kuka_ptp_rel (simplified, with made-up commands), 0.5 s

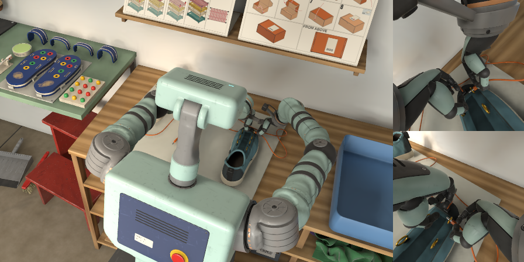R joints 95 33 -88 50 134 -62 47, 653 -46 64, -46 39 -80, 89 19 -42, 0, tips 15 31 91, 16 45 92, 6 38 53. L joints 90 27 -71 73 71 -83 100, 653 -7 85, -1 -9 -100, -100 -7 2, 5, tips 14 -27 91, 15 -52 92, 5 -37 62. Torso joints 166. Base. Camera -447 -247 1123, 66 28 -70, 43 -90 5

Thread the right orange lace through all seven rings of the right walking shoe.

R: PTP_REL {A1 0.58, A2 -0.24, A3 -0.50, A4 0.40, A5 -0.49, A6 -0.08, A7 1.09}
L: PTP_REL {A1 -0.22, A2 -0.68, A3 -0.17, A4 -0.77, A5 -0.55, A6 0.47, A7 -0.09}
L: GRIP(5.4)
